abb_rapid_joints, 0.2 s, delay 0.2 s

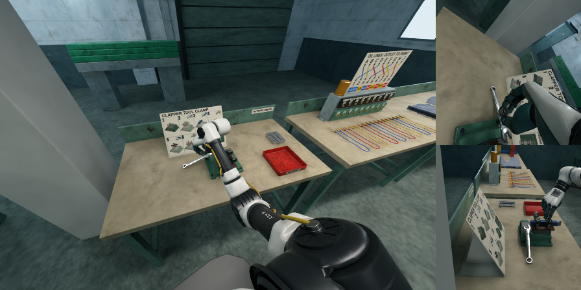R joints 33 13 93 27 -89 -39, 584 -282 1041, 14 -18 -97, 77 64 -1, 11, tips 15 33 124, 24 61 125, 6 56 125, -10 42 56, -22 42 51. Torso joints 456. Base. Camera 64 -49 1568, 64 -41 -65, -53 -85 0
MoveAbsJ [33.1,13.3,92.7,26.8,-89.1,-39.2], vmax, fine, tool0;
g_MoveTo 10.7;
Set_thumb [14.7,32.5,124.4];
Set_index [24.4,60.7,125.5];
Set_middle [5.8,55.8,124.8];
Set_ring [-10.1,42.3,56.1];
Set_little [-21.7,41.7,51.2];
Set_torso [456.1];
Set_base [0.0,0.0,0.0];

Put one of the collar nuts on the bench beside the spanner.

MoveAbsJ [34.7,5.2,77.6,21.7,-77.0,-47.6], vmax, fine, tool0;
g_MoveTo 0.0;
Set_thumb [16.7,46.1,120.4];
Set_index [22.3,52.3,122.5];
Set_middle [5.8,51.2,122.8];
Set_ring [-10.3,42.3,56.0];
Set_little [-21.1,40.9,51.5];
